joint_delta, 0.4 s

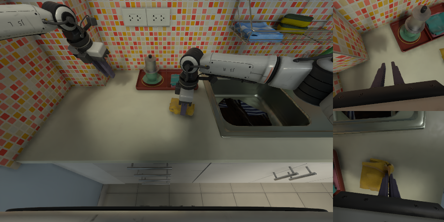R joints 89 21 -97 83 -92 82 -17, 510 -80 23, 2 0 -100, -98 19 -2, 3. L joints 110 38 -117 69 -74 63 13, 654 278 135, 33 -9 -94, -25 -97 1, 22. Torso joints 405. Base. Head 0 50. Camera 147 0 469, 64 0 -77, 0 -100 0

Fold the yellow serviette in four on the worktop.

R536494521474529542452501 B500500500
